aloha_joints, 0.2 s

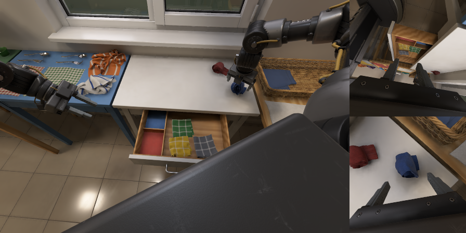R joints 110 66 -132 108 -70 -21 15, 456 -564 879, 16 -34 -93, -90 -43 0, 100. L joints 99 29 -116 81 -43 50 38, 541 123 959, -34 -62 -71, 87 -49 0, 46. Torso joints 723. Base. Head -26 57. Camera 113 -31 1405, 49 -24 -84, -44 -90 0
[1.728, 0.500, -2.027, 1.421, -0.750, 0.877, 0.665, 0.42, 1.913, 1.144, -2.305, 1.877, -1.227, -0.367, 0.261, 0.91, 0.723, 0.000, 0.000, 0.000, -0.451, 0.999]

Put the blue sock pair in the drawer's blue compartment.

[1.728, 0.499, -2.027, 1.421, -0.751, 0.877, 0.665, 0.42, 1.883, 1.151, -2.276, 1.858, -1.223, -0.374, 0.239, 0.91, 0.722, 0.000, 0.000, 0.000, -0.450, 0.999]
